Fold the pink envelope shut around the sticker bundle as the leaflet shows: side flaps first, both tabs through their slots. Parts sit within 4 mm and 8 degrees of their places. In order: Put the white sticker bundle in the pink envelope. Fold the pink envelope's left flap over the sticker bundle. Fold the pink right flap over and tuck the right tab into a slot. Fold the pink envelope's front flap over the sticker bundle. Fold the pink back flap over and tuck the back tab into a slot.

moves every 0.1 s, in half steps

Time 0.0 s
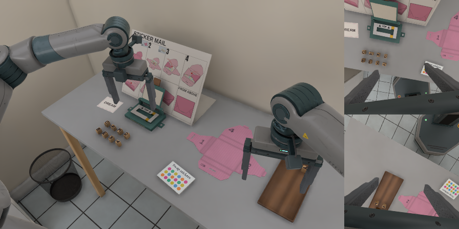C544 R550659343500600500405500533128e585604266 L454655421500600500595500468128e370600409

R497498500500500500497 L497498500
R474510512500520500500
R439528536500552500495
R406546555500580500500
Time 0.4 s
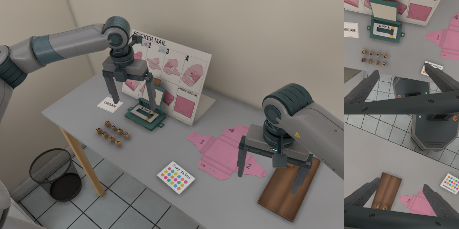C544 R545661346500600500412500548122e584603270 L454655421500600500595500468128e370600409

R388556567500594500497e479460616
R382558569500600500500e472458626
R382558569500602500497e464460632 L498498497
R382558569503602500500e456468638
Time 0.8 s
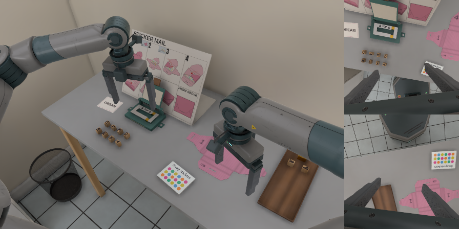C544 R526671357501600499452501588116e580596289 L454655421500600500595500468128e371600409

R382560569503602500496e448476641
R382560569503602500500e440482643
R380560570501604502497e431488642
R380560570501604502500e423496640
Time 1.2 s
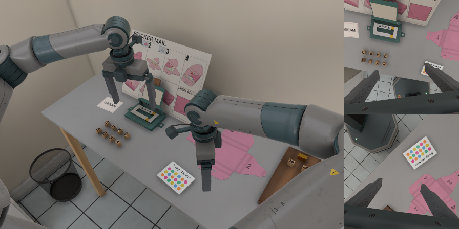C544 R507681369501600499509501600109e570592313 L454655421500600500595500468128e371600409

R380560570501602502497e415500636
R385562566503600500500
R392562563503596500500
R414564549503576500500
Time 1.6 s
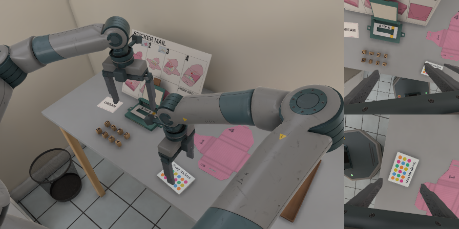C544 R488692379500600499561500579106e555592334 L454655421500600500595500468128e371600409

R447562532501546502500
R474548515
R491528504
hold
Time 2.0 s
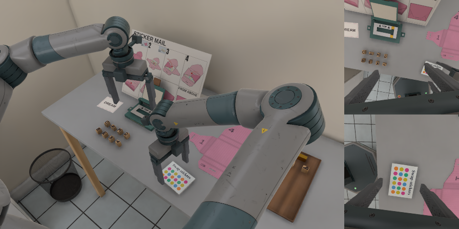C544 R483699382500600499571501570106e549597342 L454655421500600500595500468128e371600409

hold
hold
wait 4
R498496497
hold
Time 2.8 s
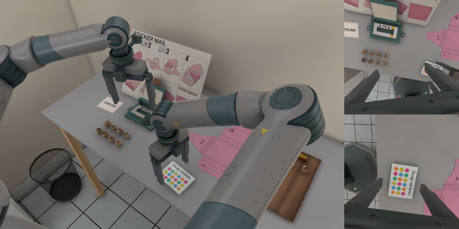C544 R483700382500600499571501570106e549597342 L454655421500600500595500468128e371600409

hold
R499498498
hold
R499500498502500499494
R502516499
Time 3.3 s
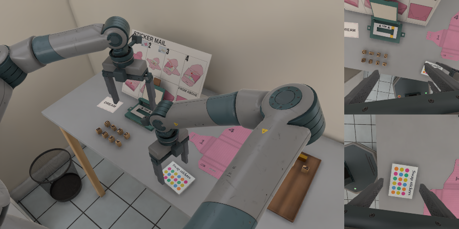C544 R483699382500600500571501570100e549597342 L454655421500600500595500468128e371600409

R506542498e496522511
R506556498
R505554496
R500536497
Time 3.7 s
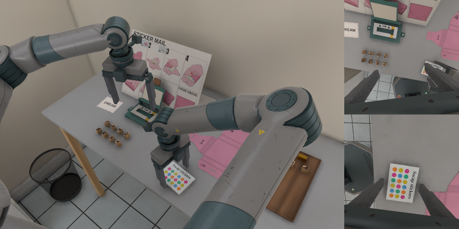C544 R484707382500600500571500570100e549601344 L454655421500600500595500468128e371600409

R500520497
hold
hold
R499498498500500500478
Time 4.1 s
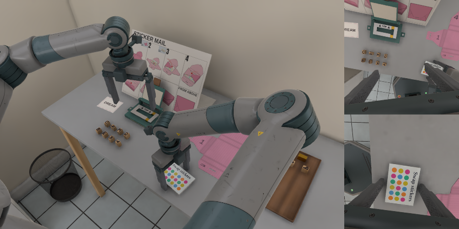C544 R484710382500600500571500570100e549603344 L454655421500600500595500468128e371600409

R499498498
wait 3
R499498498500500500496
hold
hold
R502474499
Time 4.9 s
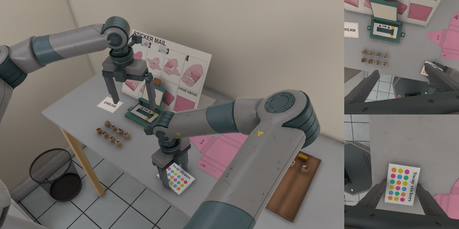C544 R484710382500600500571500570081e549603344 L454655421500600500595500468128e371600409

R510452503
R530444513
R555454524500496500500
R579472536500494500500
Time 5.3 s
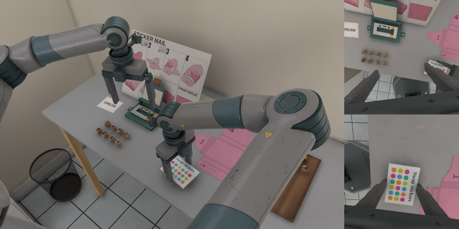C544 R490702385500600500570500571081e552599340 L454655421500600500595500468128e371600409

R599486546500492500500e536508465
R610494550502492499500
R613496550502492499500
R613498550502492499500
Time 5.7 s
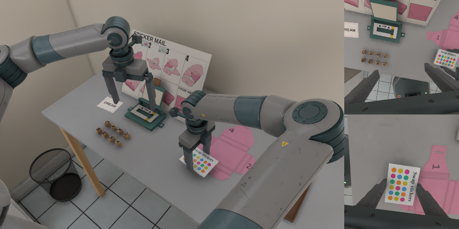C544 R505701392499600500567501574081e558601334 L454655421500600500595500468128e371600409

R614498552502492499500
R614500552502492499500
R609502548500492497500
R586510538500494497500
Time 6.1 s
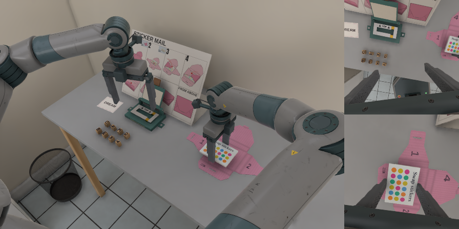C544 R526701402500600500563500577081e563605331 L454655421500600500595500468128e370600409

R556518525
R528518511502498499500
R511510504502498499500
hold
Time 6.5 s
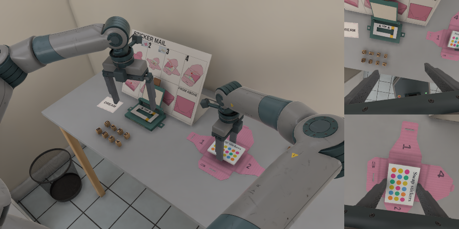C544 R531704405500600500562500578081e563608331 L454655421500600500595500468128e370600409

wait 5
R497496500
hold
hold
R494508499
R493520500e491510514
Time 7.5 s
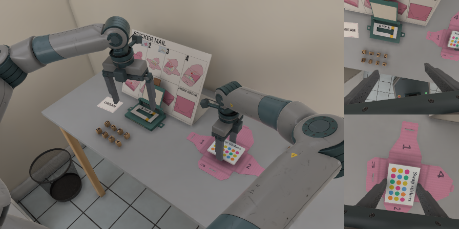C544 R531704405500600500562500578081e563608331 L454655421500600500595500468128e371599409

R493526500
R496524501
hold
R498506497500500500512
